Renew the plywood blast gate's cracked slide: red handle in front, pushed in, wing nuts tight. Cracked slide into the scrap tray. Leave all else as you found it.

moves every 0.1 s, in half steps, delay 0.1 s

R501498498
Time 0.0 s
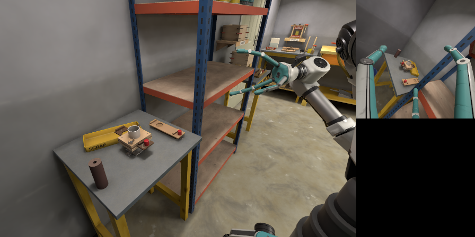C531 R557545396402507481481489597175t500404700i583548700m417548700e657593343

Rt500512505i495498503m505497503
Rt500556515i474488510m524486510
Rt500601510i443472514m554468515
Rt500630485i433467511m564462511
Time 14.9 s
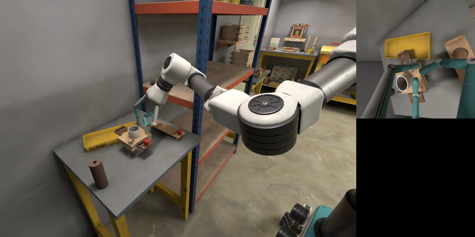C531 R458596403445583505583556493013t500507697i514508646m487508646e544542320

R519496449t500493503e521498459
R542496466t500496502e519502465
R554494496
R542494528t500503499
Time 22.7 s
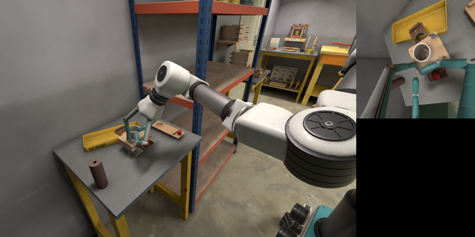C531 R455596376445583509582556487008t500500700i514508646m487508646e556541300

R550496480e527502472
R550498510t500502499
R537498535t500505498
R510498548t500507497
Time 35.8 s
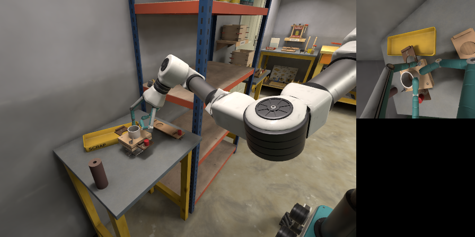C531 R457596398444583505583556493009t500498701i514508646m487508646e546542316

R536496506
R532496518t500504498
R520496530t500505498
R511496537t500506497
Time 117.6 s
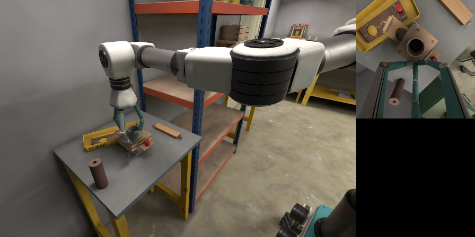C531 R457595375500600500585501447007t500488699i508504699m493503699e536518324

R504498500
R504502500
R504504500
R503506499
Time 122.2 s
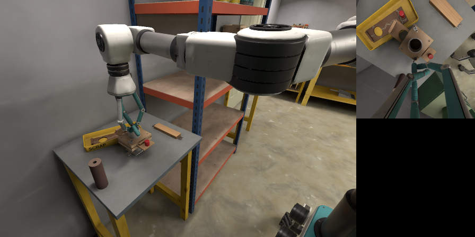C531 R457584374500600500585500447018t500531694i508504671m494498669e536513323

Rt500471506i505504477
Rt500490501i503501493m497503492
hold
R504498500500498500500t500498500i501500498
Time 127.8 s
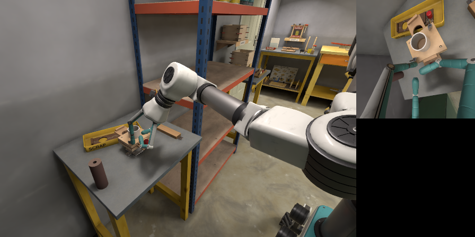C531 R459596372445583509582556488008t500500700i514508646m486508646e560539295

R470496509
R476496522
R485498531
R498498536t500496501
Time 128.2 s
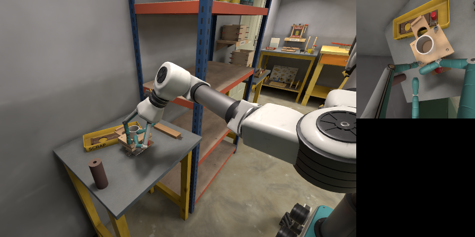C531 R455596373445583508582556488010t500503699i514508646m486508646e557539299

R514496538t500496501
R528496531t500497501
R538496518
R541498500
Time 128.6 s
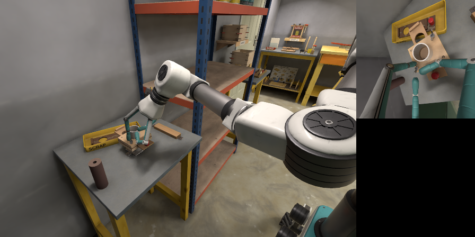C531 R457596378445583508582556487010t500497701i514508646m486508646e556540300

R537498483t500503499
R525496471t500505498
R513496464t500507498e517490479
R496496462t500508497
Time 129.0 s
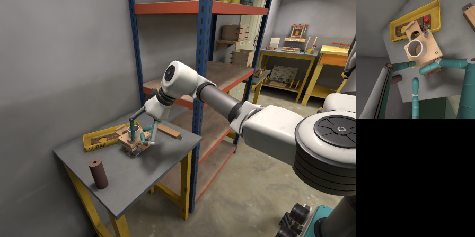C531 R461596376445583509582556487010t500497701i514508646m486508646e559541297

R480498464t500506498
R471498477
R466498494
R470496514t500497501
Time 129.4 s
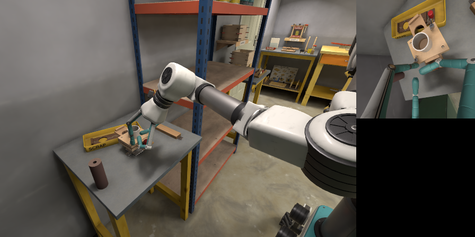C531 R458596372445583509582556487012t500505698i514508646m486508646e560539296

R477498525t500495502
R490498535t500493503
R505498539t500492503
R521498537t500494502
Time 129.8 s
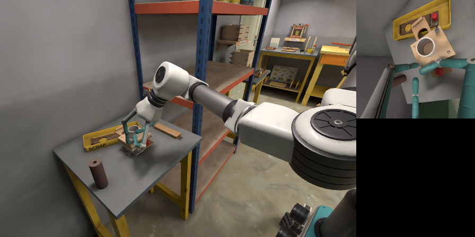C531 R455596374445583508582556488010t500502699i514508646m486508646e557539299

R534496527t500496501
R539496510
R540496493t500502500
R533496479t500504499
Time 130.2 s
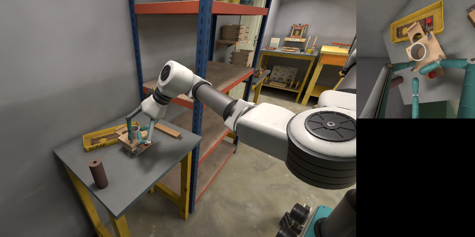C531 R459596378444583509582556488013t500493702i514508646m486508646e557541299

R522496468t500506498
R505496463t500508497e513490479
R488498460t500509497
R474498463t500508497
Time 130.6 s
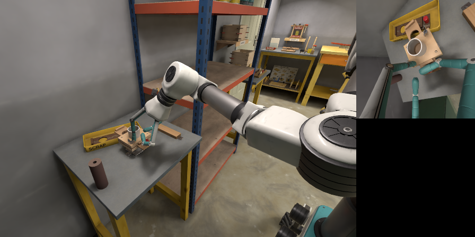C531 R461596374445583509582556487008t500500700i514508646m486508646e560540296

R466498482t500503499
R466496503t500499500
R472496521t500496502
R483498530t500494502
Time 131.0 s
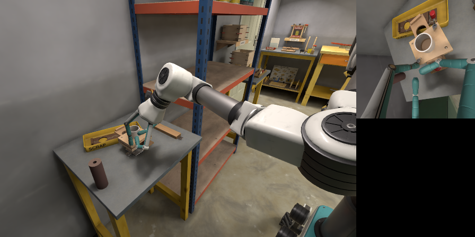C531 R457596372445583509582556487013t500507697i514508646m486508646e559539296

R495498537t500492503
R514498538t500492503
R528496536
R536496522
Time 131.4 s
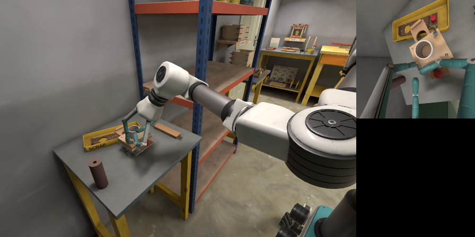C531 R455596376445583508582556488010t500498700i514508646m486508646e556540300

R542496504
R536498487t500503499
R528496475t500505498
R515496465t500507498e517492479
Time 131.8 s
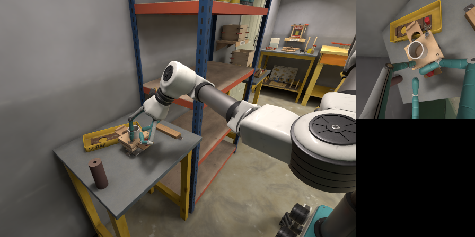C531 R460596377444583509582556487012t500494702i514508646m486508646e558541299

R501496461t500508497
R484498461t500508497
R475498472
R475498487
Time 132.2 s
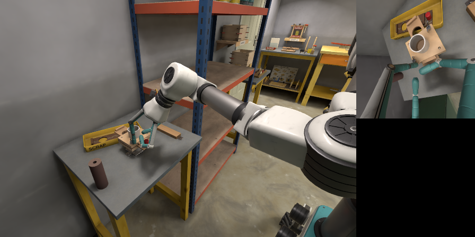C531 R460596372445583509582556487011t500504698i514508646m486508646e560540296

R480496500t500497501
Rt500496502
Rt500494503
Rt500493503
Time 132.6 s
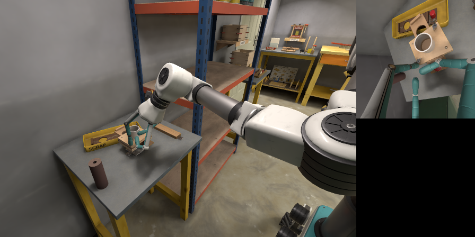C531 R457596372445583509582556487011t500504698i514508646m486508646e559539297

Rt500493502
Rt500493502
hold
hold
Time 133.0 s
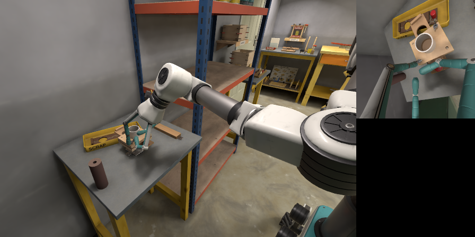C531 R457596372445583509582556487009t500499700i514508646m486508646e559539297

R502498501
R498498504
R495496507
R492496510t500498501
R491496511
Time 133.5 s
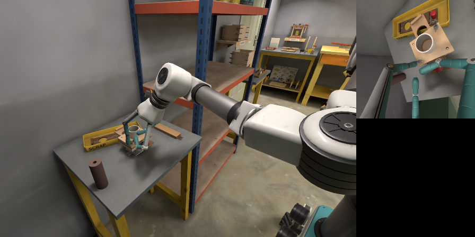C531 R456596372445583509582556487009t500499700i514508646m486508646e559539297

R492496514t500498501
R496496516t500498501
R499496517
R502498516t500498501
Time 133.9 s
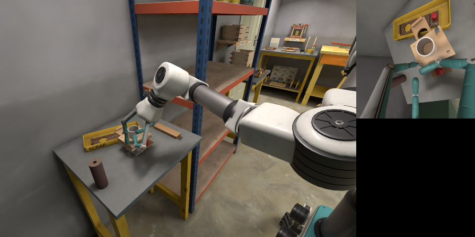C531 R455596374445583509582556487008t500500700i514508646m486508646e557539299

R506498518
R508498518
R510496517
R513496516t500500499
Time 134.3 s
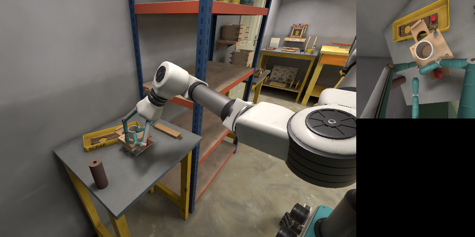C531 R455596376445583508582556488010t500498701i514508646m486508646e556540301

R516496513t500501499
R518496510t500502499
R519496506t500503499
R519496501t500504499
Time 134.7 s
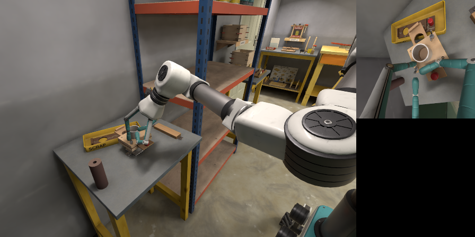C531 R456596378445583509582556487010t500497700i514508646m486508646e556540301

R520498500
R519496497t500505499
R519496495t500505498
R516496492t500506498
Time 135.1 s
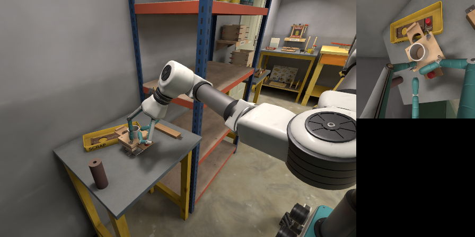C531 R459596378444583509582556487010t500498701i514508646m486508646e557541300

R515498489e504494491
R514496486t500505498e505494489
R511496483
R510496482t500504498
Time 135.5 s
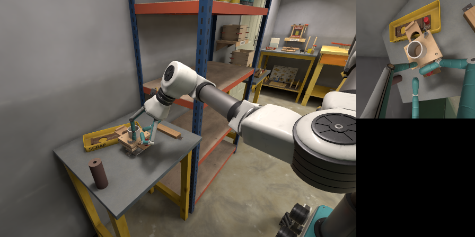C531 R461596377444583509582556487008t500500700i514508646m486508646e558540298

R505496483
R501496483
R499496482t500499500
R496496483
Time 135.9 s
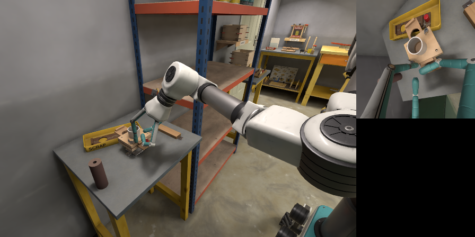C531 R462596375445583509582556487011t500503698i514508646m486508646e560540296

R494496484t500498501
R491496485t500498501
R488496488t500497502
R486496492t500496502
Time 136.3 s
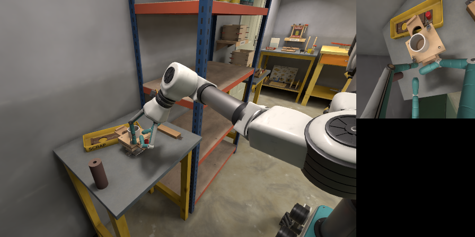C531 R461596373445583509582556487010t500503698i514508646m486508646e560540295

R486498496
R486498498t500496501
R487498501t500496501
R486498503t500495502
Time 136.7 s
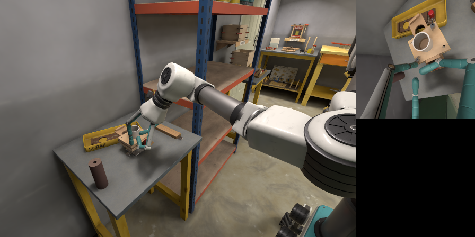C531 R458596372445583509582556487010t500503699i514508646m486508646e560539296

R487496505t500494502
R487496510t500494502
R490496513t500495502
R492496514
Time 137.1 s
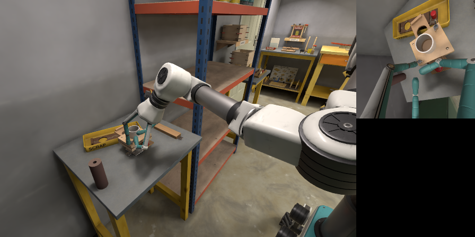C531 R456596372445583509582556488008t500500700i514508646m486508646e558539298

R496496516
R498498516
R501498518t500497501
R504498521
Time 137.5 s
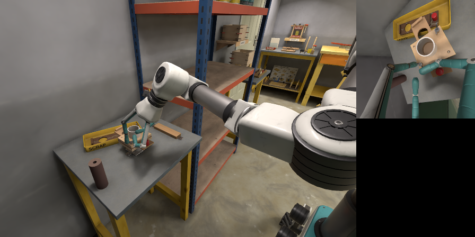C531 R455596374445583508582556488008t500500700i514508646m486508646e557539299

R506498522
R509496519
R514496519t500499500
R517496516
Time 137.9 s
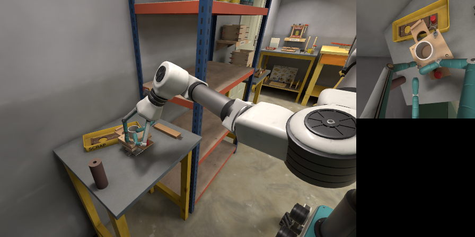C531 R455596376445583508582556488010t500497701i514508646m486508646e556540300

R518498514t500503499
R520498508t500505498
R521498502t500506498
R520496498t500506498
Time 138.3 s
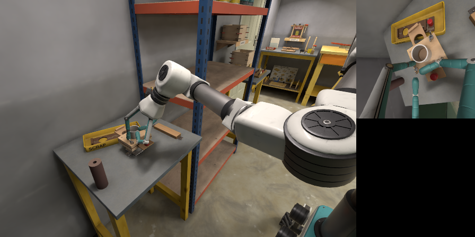C531 R457596379445583509582556487011t500495701i514508646m486508646e556540301

R519496497
R513496499t500501500
Rt500499500
hold
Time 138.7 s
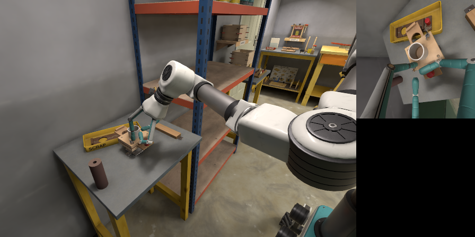C531 R459596378445583509582556487009t500501699i514508646m486508646e557541299

hold
R504496500
R508496497
R511496494
R513496490e505494493
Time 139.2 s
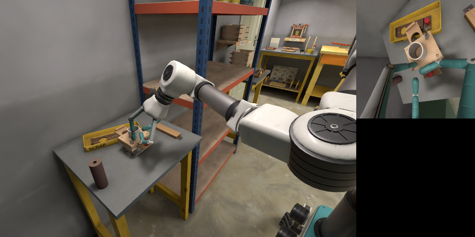C531 R460596378445583509582556487008t500500699i514508646m486508646e557541299

R512496488
R510496487
R508498486
R506498485
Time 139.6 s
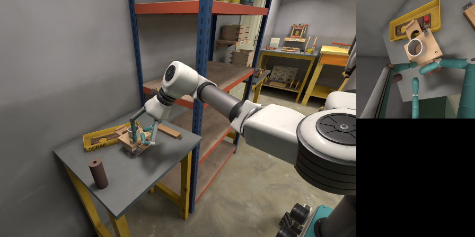C531 R461596376445583509582556488008t500500699i514508646m486508646e559540297

R502498484
R500496485
R497496486
R494496484
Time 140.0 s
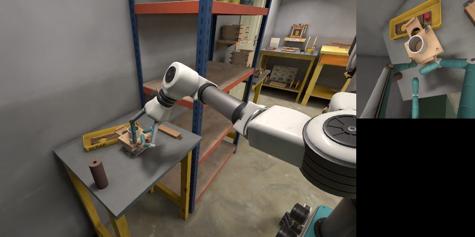C531 R461596374445583509582556487008t500500699i514508646m486508646e560540296

R490496483
R488498482
R485498483t500498501
R484498487t500497502
